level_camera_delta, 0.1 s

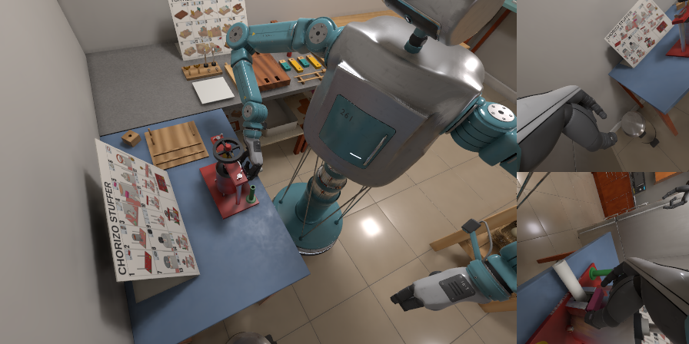R 24 763 505, -43 87 -23, 47 0 -88, 37, tips 15 11 124, 15 81 125, 6 44 74. L 367 538 65, 0 100 -1, 94 0 34, 19, tips 15 -23 124, 16 -70 125, 6 -44 74. Base. Camera 840, 8 83 55, 99 -10 0

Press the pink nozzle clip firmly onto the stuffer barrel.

R497499507500500500497t500503500i500500500m500500499 L500500500500500500499t500500500i500500500m499500500 B500500500
